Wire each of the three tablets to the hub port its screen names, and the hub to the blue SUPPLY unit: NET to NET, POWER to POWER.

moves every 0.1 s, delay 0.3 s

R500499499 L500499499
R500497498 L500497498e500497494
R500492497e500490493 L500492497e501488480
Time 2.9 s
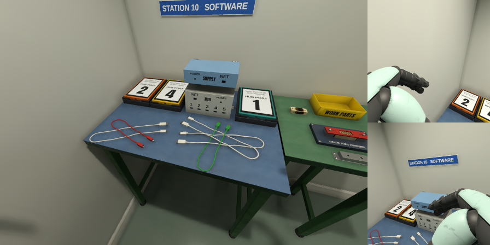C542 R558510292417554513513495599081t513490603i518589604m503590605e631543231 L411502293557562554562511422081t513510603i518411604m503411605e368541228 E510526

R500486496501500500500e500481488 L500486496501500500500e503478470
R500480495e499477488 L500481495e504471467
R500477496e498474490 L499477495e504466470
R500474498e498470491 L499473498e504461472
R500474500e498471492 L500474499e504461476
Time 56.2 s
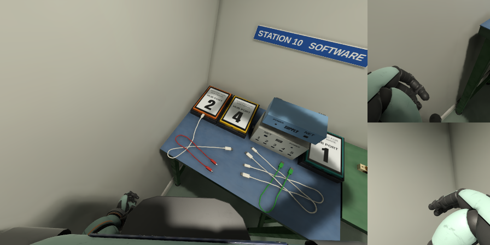C554 R541514340416554494490495599081t513490603i518589604m503590605e625536281 L456662273557580522569469435014t514479590i514442591m505463562e436602177 E497552

E415499
E448499
hold
hold
hold
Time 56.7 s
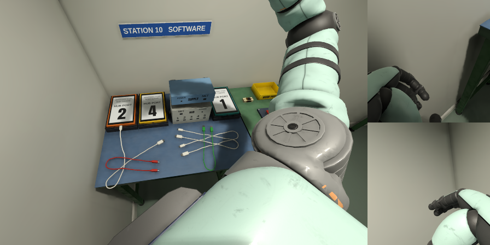C553 R466514342438554443430495571081t513490603i518589604m503590605e568537348 L442662236530580553595469493014t514479590i514442591m505463562e487602149 E458551

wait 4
Rm500497500
Ri498500500m500480498
Ri496500500m501457483
Ri496500500m502454463
Ri497500500m501471463
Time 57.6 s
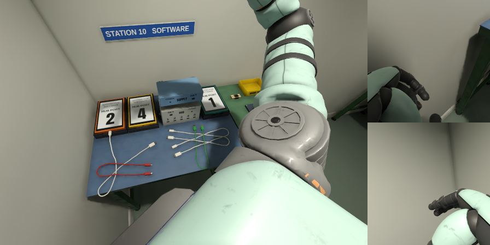C553 R462514341440554441428495569081t513490603i518589604m503589605e565537351 L442663234529580553595469496014t514479590i514442591m505463562e490602148 E456551

Rm501489478
hold
Rm500499495
Rt500501500i500499500
R499497499t500507501i500494501
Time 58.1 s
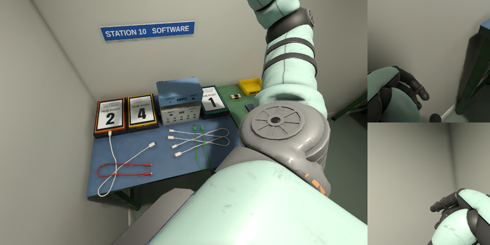C553 R462514341440554441428495569061t513490603i513589604m505537567e565537351 L442663234528580553595469496014t514479590i514442591m505463562e490602148 E456551

R499496499t500510499i500489496
Rt500512494i500485489
R500498499t500513487i500487487
Rt500510488i500490491
Rt500511492i501490496
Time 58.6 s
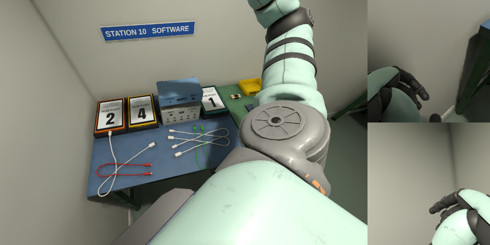C553 R462513341440554441428495569047t513498604i513578603m505537562e564536351 L442663234528580553595469496014t514479590i514442591m505463562e490602148 E456551

Rt500510497i501491499
Rt501507499i501495500
R499498499i500497500
R498497498t500501500
hold
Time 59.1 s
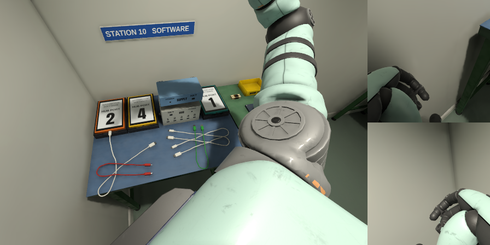C553 R462513341440554441428495569021t513515591i514561591m505537562e564536351 L442663234528580553595469496014t514479590i514442591m505463562e490602148 E456551

Rt500502500
Rt500502499i500496499
Rt500501500i500500501
Rt500501500i500501500
R500501497498499499500
R500504493494498498500
R500507489490497497500e501503500
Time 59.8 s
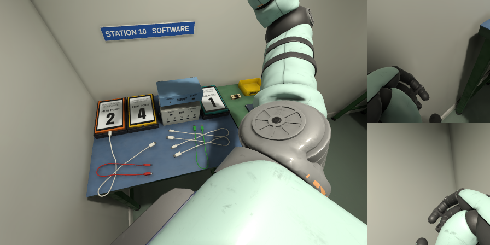C553 R462513341440554441428495569015t514519590i514557591m505536562e564536351 L442663234529580553595469496014t514479590i514442591m505463562e490602148 E456551

R500511485485495495500e502504500
R501514481480493493500e502505500
R503515478475492491500e503506500
R506515475470492490500e502509500
R508512473466491488500e503510500
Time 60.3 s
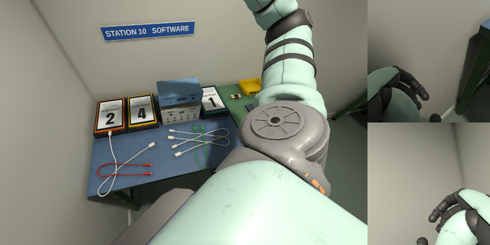C553 R462516336446546430424510565015t514520591i514559591m505536562e564537351 L442662234529580553595469496014t514479590i514442591m505463562e490602148 E456551

R510510472461489485500e502511501
R511506474457489484500e502513500
R512502478454489482500e505514499
R513495483451488480500e506511498
R513491490447487478500e505514498
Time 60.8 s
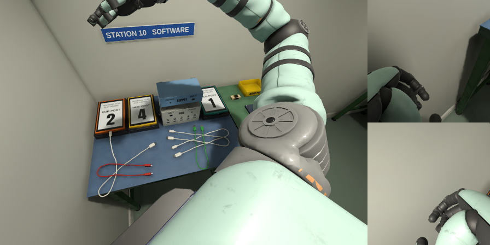C553 R468523320468497405425562524015t514520591i514559591m505536562e567544351 L442663234529580553595469496014t514479590i514442591m505463562e490602148 E456551

R511489499444486477500e505518498
R508488511442486477500e506517497
R505491523440486477500e509516495
R502497533439485478500e510517494
R499505542437485479500e508515494
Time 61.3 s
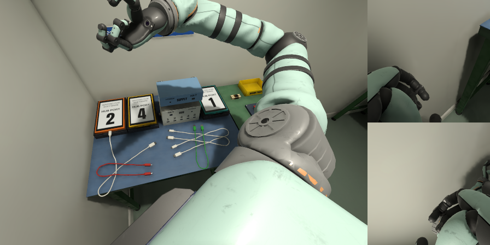C553 R475517317470425441459566437015t514520591i514559591m505536562e570551349 L442662234529580554595469496014t514479590i514442591m505463562e490602148 E456551

R496516549435485481500e511517493
R495529553435486483500e511517492
R496542553435488486500e510513492
R498556550435490488500e512512491
R501567544436492491500e512514490
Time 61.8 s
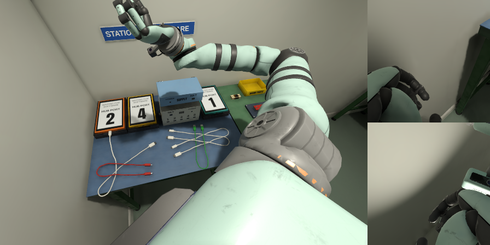C553 R474522342439427530495466406015t514520591i514559591m505536562e576560345 L442663234529580554595469496014t514479590i514442591m505463562e490602148 E456551

R505575535437495493500e512511490
R509580525439498494500e512509490
R513582515442501495500e512507490
R517581504446504496500e511507490
R520577494450506497500e510507490
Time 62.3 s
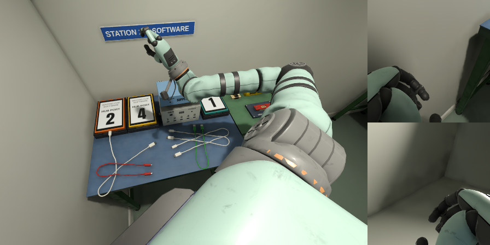C553 R474560368422506563492400499015t514520591i514559591m505536562e583566340 L442662234528580554595469496014t514479590i514442591m505463562e490602148 E456551

R522571488454508498500e510505491
R522563482458509497500e508502493
R521555478463509497500e508501494
R520546477468508497500e507501494
R518536478474507497500
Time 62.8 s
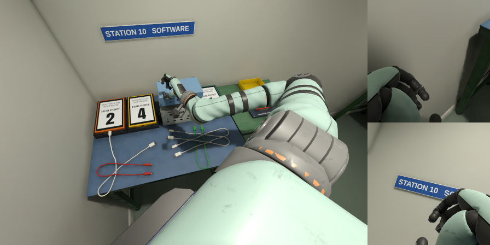C553 R485605366428560535493444583015t514520591i514559591m505536562e588570335 L442662234528580554595469496014t514479590i514442591m505463562e490602148 E456551

R515527481479507498500
R511519485484506498500
R506512489490504498500
R503505494495501499500
hold
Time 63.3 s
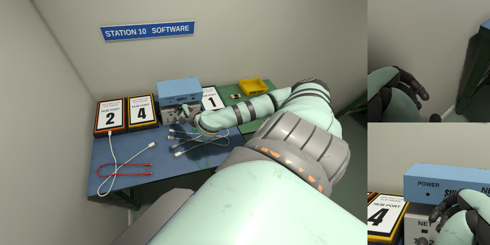C553 R495627354433574510505490599015t514520591i514559591m505536562e591570332 L442662234528580554595469496014t514479590i514442591m505463562e490602148 E456551

R499499500
hold
hold
hold
hold
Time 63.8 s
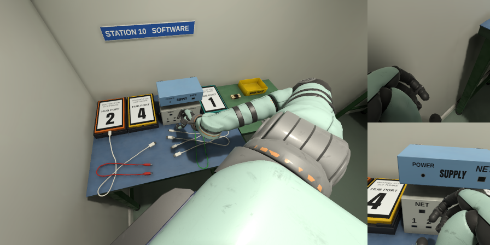C553 R497630351434575505508500600015t514520591i514559591m505536562e591570332 L442662234528580554595469496014t514479590i514442591m505463562e490602148 E456551

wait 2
R499515500
R499531500
R499535500500501499500
R499535500
R500536500
R500533499
R499519499
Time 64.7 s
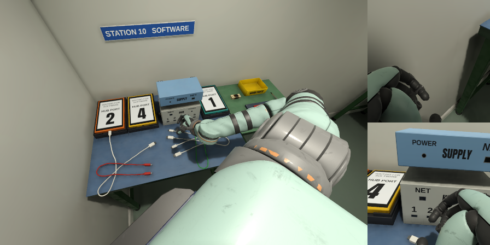C553 R497642351435576505508500600015t514520591i514559591m505536562e590579329 L442662234528580554595469496014t514479590i514442591m505463562e490602148 E456551

hold
R500499500
hold
R498499500
R491502500
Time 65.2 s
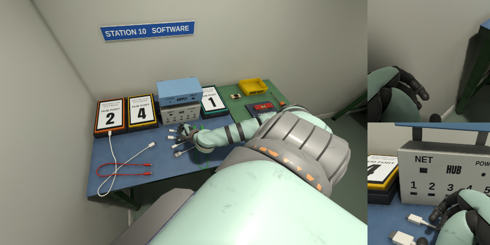C553 R497655351435576505508500600015t514520591i514559591m505536562e588588325 L442662234528580554595469496014t514479590i514442591m505463562e490602148 E456551

R485506500
R484510501
R487512501
R492511500
R496509499
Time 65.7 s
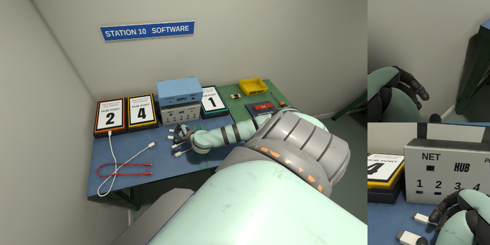C553 R492659352435576505508500600015t514520591i514559591m505536562e584593325 L442662234528580554595469496014t514479590i514442591m505463562e490602148 E456551

R498506500e497507494
R499504500
hold
R500501499
hold
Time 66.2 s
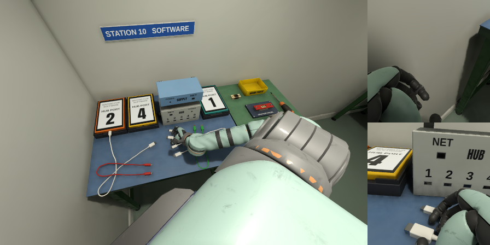C553 R489664352435576506508500600015t514520591i514559591m505536562e581598323 L442663234528580554595469496014t514479590i514442591m505463562e490602148 E456551

Ri499500501
R499501500499501499500t501502500i500498501
R499501500499501496500t501503499i500497499
R499502499499500493500t501511496i501490496m500500498
R499502500t502518492i503484492m500500497
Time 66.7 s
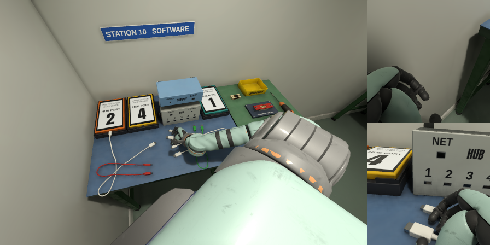C553 R490664352435576506509499600015t514520591i515559591m505536562e581598323 L442663234528579554595469496014t514479590i514442591m505463562e490602149 E456551

R499501501499500498500t502517492i503486493
Rt499495502i498505503m500500502
Rt499494502
Rt499492503i494506503
Rt500496501
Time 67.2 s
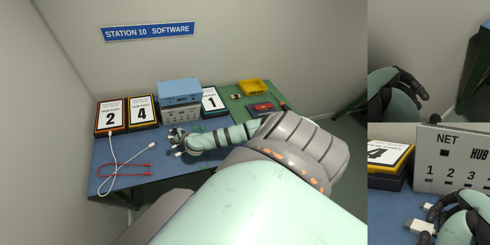C553 R490665352441580506509500600004t515528589i519553590m505536560e579597325 L442663234528580554595469496014t514479590i514442591m505463562e490602148 E456551

hold
R499499500500495500500i498502501
R499498501500489500500t500501500
R499498502499491500500
R499499501499496500500i499500500
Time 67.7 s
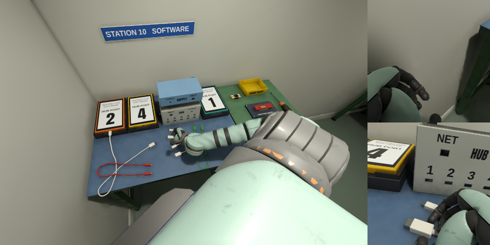C553 R490665352441580504506500600013t514521591i514557592m505536562e580596325 L442663234528579554595469496014t514479590i514442591m505463562e490602149 E456551

R499499500500499500500t500501500
Ri499500499
Ri500498499
Rt500504500i501494499
hold
Ri501495500
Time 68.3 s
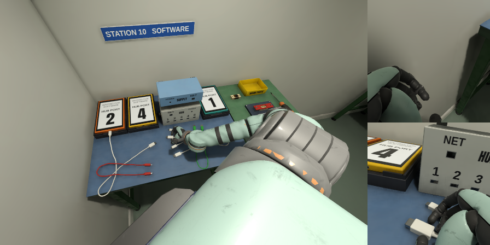C553 R489664352440580498497500600012t514522591i514558592m505536562e580594327 L442663234528580554595469496014t514479590i514442591m505463562e490602148 E456551

Rt500502500i500495500
Rt500498499i500499499
Rt500505497i501493496m500500499
Rt502513493i503487492m500500497
Rt502517491i503485490
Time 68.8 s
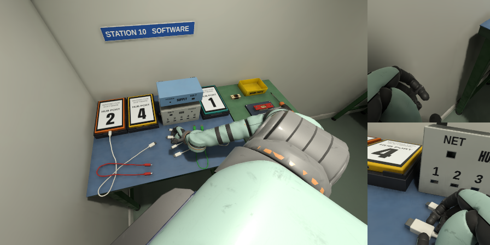C553 R489664352440580498497500600006t514526591i515552592m505536562e580594327 L442663234528580554595469496014t514479590i514442591m505463562e490602148 E456551

R499496500m500500497
R499492500t502518491i503483490m500500497
R499488500
R499485500t502517490m500500497
R500488500i504483489
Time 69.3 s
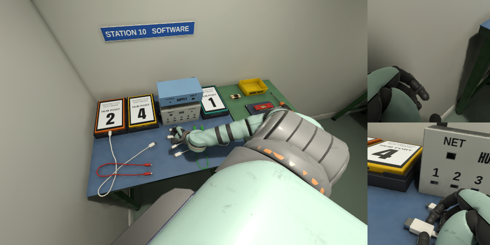C553 R489664352440580498497500600005t515527590i516551591m505536559e580594327 L442663234528580554595469496014t514479590i514442591m505463562e490602148 E456551

hold
Rm500500498
hold
hold
R499497500500503500500m500501499
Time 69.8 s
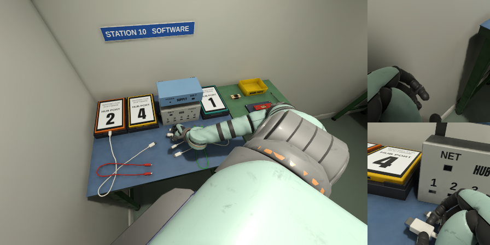C553 R489659352440580498497500600005t515526591i515551592m505537555e582590329 L442663234528580554595469496014t514479590i514442591m505463562e490602148 E456551

R499495500501507500500
R499494500501510499500
R498494500501513499500
R498494501501516499500
R498494501501517499500
R498494502501518499500
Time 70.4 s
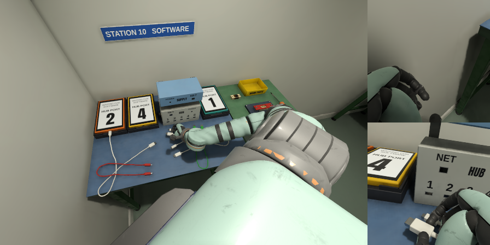C553 R489658352441581504507499600005t515526591i515551592m505537553e581592328 L442663234528580554595469496014t514479590i514442591m505463562e490602148 E456551

R497495504501518499500
R497497504501518498500
R497498504501519498500
R497499505501519499500
R497499505501518499500
